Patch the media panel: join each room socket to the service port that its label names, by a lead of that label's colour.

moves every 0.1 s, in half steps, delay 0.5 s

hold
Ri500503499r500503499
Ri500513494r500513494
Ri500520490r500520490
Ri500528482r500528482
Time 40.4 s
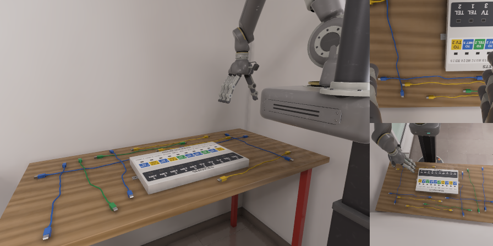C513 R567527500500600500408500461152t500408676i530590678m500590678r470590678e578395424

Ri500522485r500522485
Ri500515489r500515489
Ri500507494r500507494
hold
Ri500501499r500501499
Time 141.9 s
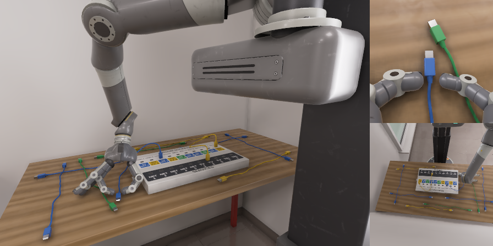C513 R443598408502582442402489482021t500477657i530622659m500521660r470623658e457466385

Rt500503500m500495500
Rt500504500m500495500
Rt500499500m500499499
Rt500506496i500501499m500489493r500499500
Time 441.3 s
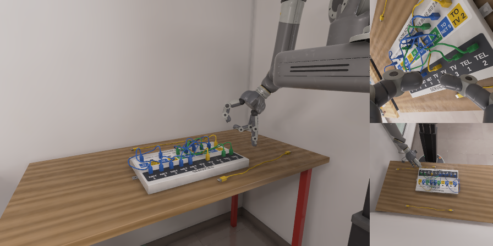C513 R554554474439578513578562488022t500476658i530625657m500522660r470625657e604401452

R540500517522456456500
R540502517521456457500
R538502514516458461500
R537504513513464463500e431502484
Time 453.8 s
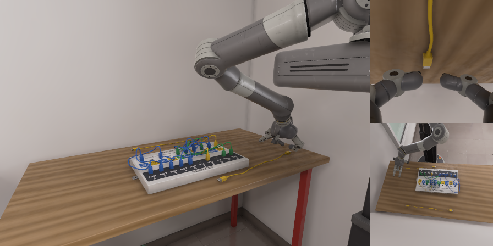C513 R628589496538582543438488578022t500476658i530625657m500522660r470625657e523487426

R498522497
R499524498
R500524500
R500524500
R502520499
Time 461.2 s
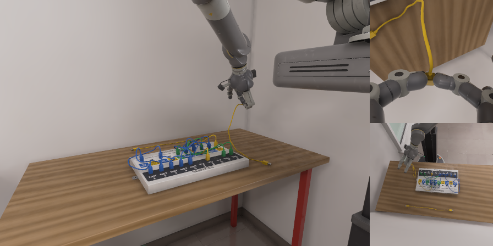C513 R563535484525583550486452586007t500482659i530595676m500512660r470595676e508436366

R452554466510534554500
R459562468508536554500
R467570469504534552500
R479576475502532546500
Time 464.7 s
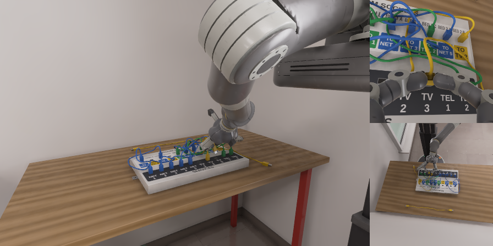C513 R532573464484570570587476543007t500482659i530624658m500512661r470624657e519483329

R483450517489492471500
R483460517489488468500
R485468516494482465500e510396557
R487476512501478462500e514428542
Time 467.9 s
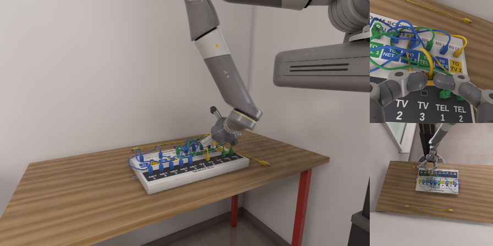C513 R531572464475554581586474543007t500482659i530624658m500513661r470624657e509444400

hold
R506508498502502499500
R510520497500504497500
R509522498500502497500
R506518501
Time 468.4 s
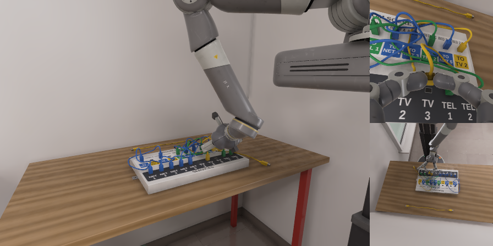C513 R532574464475554581587476543007t500482659i530624658m500513661r470624657e508448400

R504514502
R501510502
hold
R500502500
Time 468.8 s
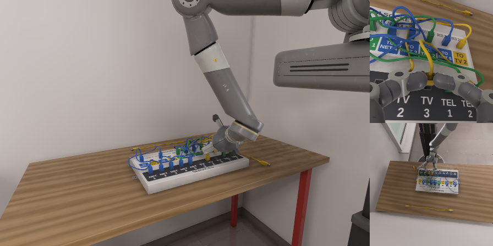C513 R533578464477553581587474541007t500482659i530624657m500513661r470624657e508451400

hold
hold
R499502498
R498504497
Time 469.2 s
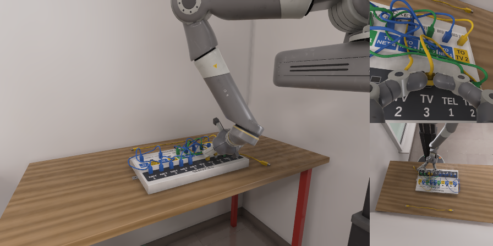C513 R534580464477553581587474541007t500482659i530624657m500513661r470625657e508454400

R498504497
R499502498498500501500
R504502505490500510500
R509502508483500520500
R513504510481500524500
R512506509483500520500
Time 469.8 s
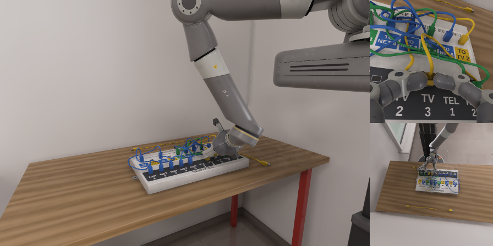C513 R533581463477553581587474542007t500482659i530624657m500513661r470625657e508454400

R506504505490500513500
R502504503
hold
hold
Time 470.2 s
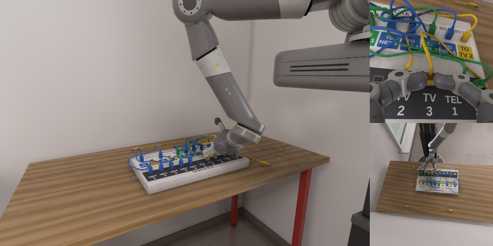C513 R534581464470558576589489543007t500483659i530624657m500513661r470625657e510453409

R501506504498500501500
R501510504498500504500
R499510506e498510501
R498512507499500498500
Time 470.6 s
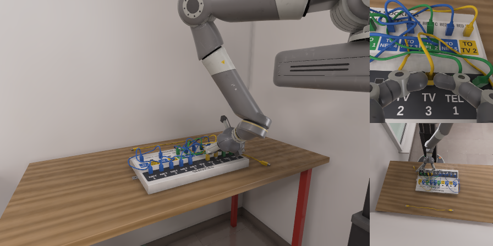C513 R535581465467560573590497544007t500483658i530624657m500513661r470625657e512453413

R498514507500500497500
R498518507
R498524507
R496526508t500516489
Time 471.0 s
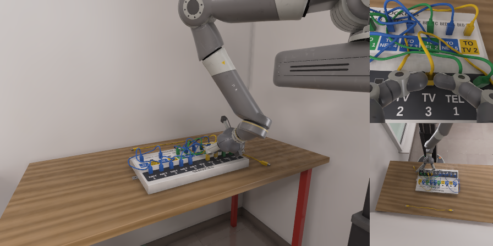C513 R535582465466560572590499544007t500483658i530624657m500513661r470625657e512454414

R493522508502500493500
R493518508503502490500
R493520508501502494500t500516490
R496520508498502501500
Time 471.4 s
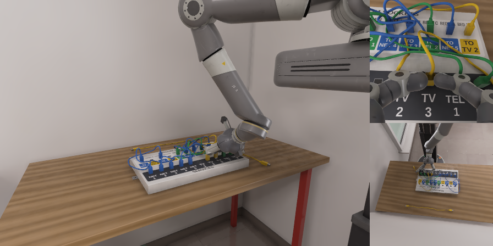C513 R535583465466560572590498544007t500483658i530624657m500513661r470625657e512455414

hold
hold
R498510504t500512493i500503497m500478487r500502498
R500502500t500504498i500501499m500492496r500501499
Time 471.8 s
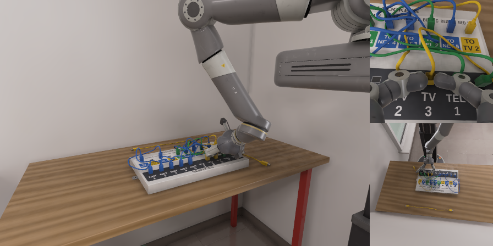C513 R535584465467560573590496544007t500483657i530624657m500513661r470625657e512455413

R502500499t500499500i500501500m500501500r500501500
R500500500t500498500m500502500
R500500500t500496500i500501499m500504500r500501499
R500498500t500495500i500500501m500505500
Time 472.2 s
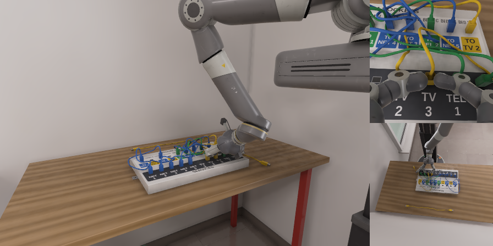C513 R535584465466560572590497544007t500483657i530624657m500513661r470625657e512455414

R502494496t500492500i500501500m500508499
R502490493t500492500
R504492495t500497500m500504499
Rt500501501m500501500
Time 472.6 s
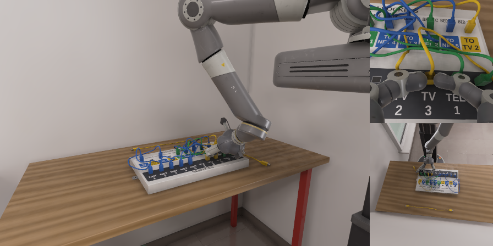C513 R535584465467561572590497543010t500481657i530624657m500514661r470625657e512454413

R500500500
hold
R499498498t500501500
R502484496e497488490
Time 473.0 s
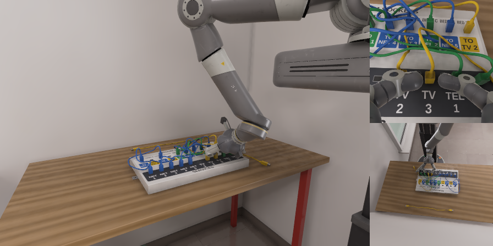C513 R536582464468561573590496543025t500474657i530624657m500522660r470625656e512453413

R504464499503500498500
R507436517507498490500
R511418539510500483500
R516420565511502474500e515410484
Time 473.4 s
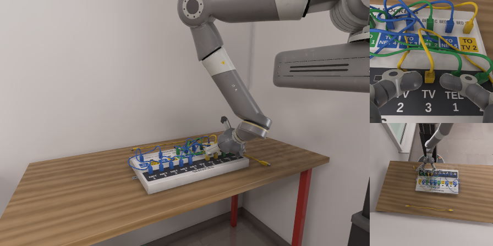C513 R536582464468561573590496543023t500476658i530625657m500522660r470625657e512453413

R520434585511504467500e517428483
R525452588505504464500e517440490
R532464581500504463500e518452497
R539474566493504463500e517458500
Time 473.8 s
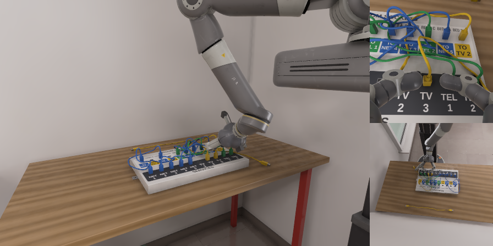C513 R537572466470560575589490544022t500476658i530625657m500522660r470625657e513440410

R542484551487506465500e516464501
R545490537481504467500e517468503
R548494524476502468500
R552498509472502469500
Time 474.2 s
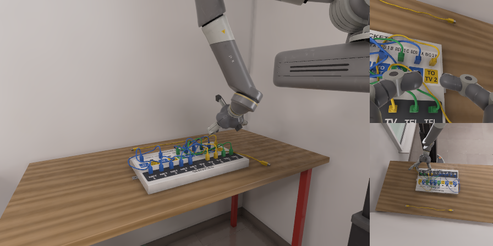C513 R542559484486561578585466541022t500476658i530625657m500522660r470625657e517426408

R553504498467502469500
R553510488464502472500
R555514477460502473500
R557518466455500473500
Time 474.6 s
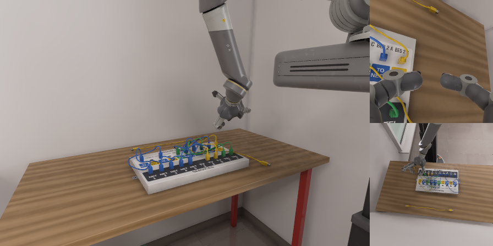C513 R552556494505570571575450544022t500476658i530625657m500522660r470625657e521419409

R555524457452500476500
R554534448451500477500
R552544442448500476500
R549558439445498476500
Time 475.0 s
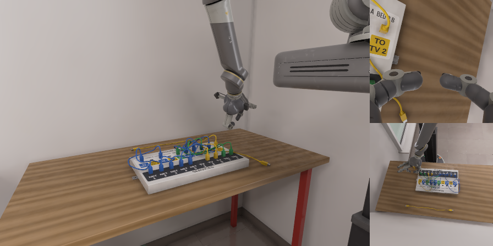C513 R566558491525584548562448559022t500476658i530625657m500522660r470625657e525414413

R542572439443498477500
R530582450451498481500
R519580466463498487500
R510562480478498491500
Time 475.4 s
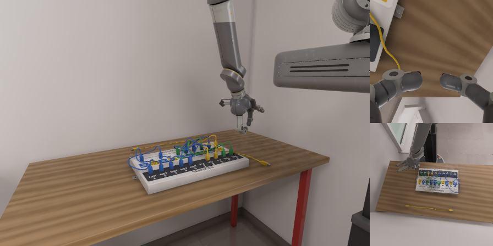C513 R578565480540590516553463576022t500476658i530625657m500522660r470625657e530416425

R504538492490498497500
R500518497
R500506500498500501500
hold
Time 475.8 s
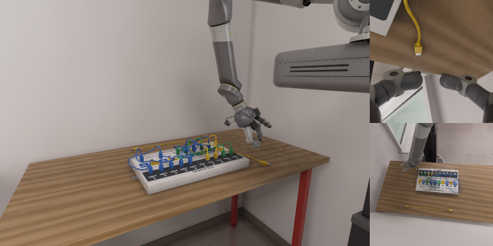C513 R585581468553584486547485587022t500476658i530625657m500522660r470625657e532434438

hold
R503510500504498519500
R504520502509498536500
R507524502508498534500
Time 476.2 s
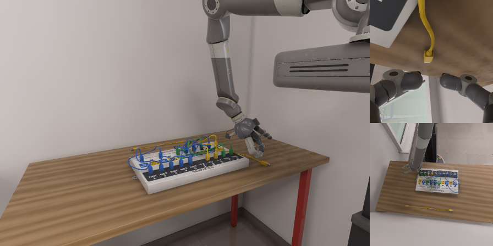C513 R586586467555582482546489588022t500476658i530625657m500522660r470625657e532440441

R504526502505500524500
R498524501504500512500
R499522498501500504500
R502520499
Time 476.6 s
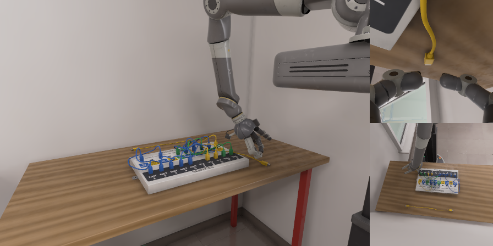C513 R586589468544589485546492588022t500476658i530625657m500522660r470625657e539436446

R503516500
R500508500
hold
R500500500
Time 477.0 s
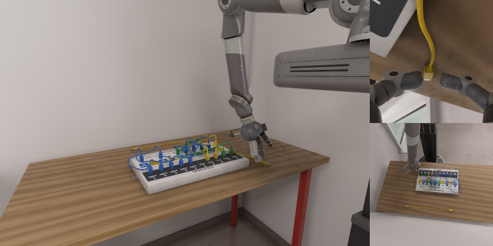C513 R586594468534593487546495589022t500476658i530625657m500522660r470625657e547436452

hold
Rt500504500m500496500
Rt500505500m500495500
R502498499m500495500
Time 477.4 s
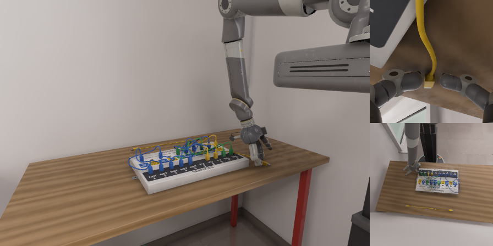C513 R586597468534593487546495589022t500476658i530625657m500522660r470625657e547438452

Rt500504500m500495500
Rt500503500m500495500
Rt500503500m500495500
Rt500504500m500495500
Rt500502498i500499501m500496497r500499501
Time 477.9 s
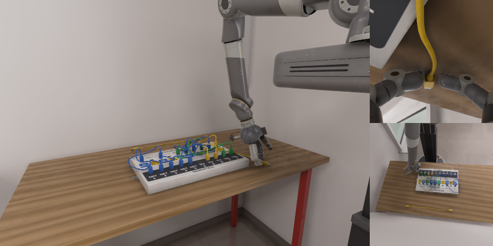C513 R586597468534593487546495589014t500480658i530625657m500517660r470625657e547437453

Ri500495504m500495496r500496503
R500496500t500505497i500493506m500492495r500495505
R499482498i500492506m500492496r500494505
R497462500t500506497i500493505m500491496r500492506
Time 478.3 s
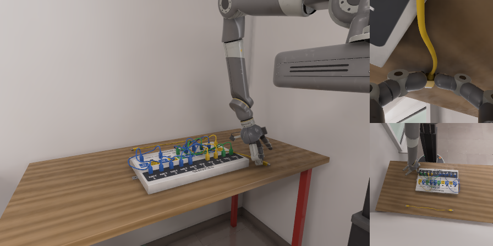C513 R586596468534593487546495589008t500482659i530625657m500513661r470625657e547437453

R492428496504500505500t500506497i500493505m500490496
R485398494507500512500t500507496i500495504m500489495r500494505
R467390489510500520500i500495504m500489494r500494504
R450398487515502526500i500496503m500488493
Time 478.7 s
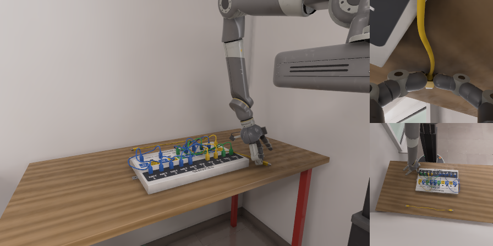C513 R586595468534593487546495589007t500482658i530619662m500513660r470620661e547436452

R426414485520502530500t500508496m500487493r500500499
R406428485523502535500t500509495m500487492r500499500
R393446487526504535500m500486492
R387460489528506534500t500510494m500485491
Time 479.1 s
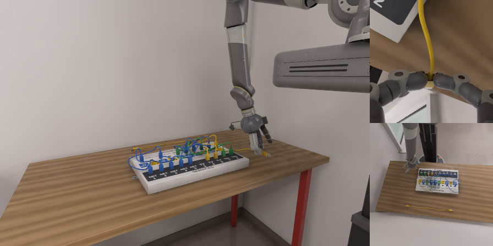C513 R583578467528596491546495588007t500482658i530612666m500513661r470614666e553414446

R380474492529508533500
R375484496529508533500t500511494i500499501m500484491r500498501
R374492498530510530500i500498501m500483490r500498502
R376498500530512527500
